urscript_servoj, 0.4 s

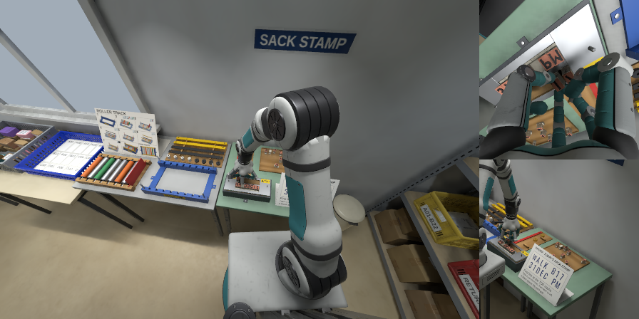R joints -18 29 119 3 31 23, 495 151 95, 1 3 -100, 99 -13 0, 16, tips 0 -24 144, 26 -9 109, 7 9 147, -7 9 148, -26 -8 108. Torso joints 730. Base. Camera 19 185 851, 62 -2 -78, -3 -100 0
servoj([-0.3157, 0.5012, 2.0754, 0.0596, 0.5455, 0.3987])
rq_move(229)
set_thumb([0.000, -0.024, 0.144])
set_index([0.026, -0.009, 0.109])
set_middle([0.007, 0.009, 0.147])
set_ring([-0.007, 0.009, 0.148])
set_little([-0.026, -0.008, 0.108])
set_torso([0.730])
set_base([0.000, 0.000, 0.0000])

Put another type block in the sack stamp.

servoj([-0.3157, 0.4735, 2.0784, 0.0596, 0.5731, 0.3988])
rq_move(254)
set_thumb([0.000, -0.016, 0.140])
set_middle([0.001, 0.000, 0.141])
set_ring([-0.001, 0.001, 0.142])
set_base([0.000, 0.000, 0.0001])
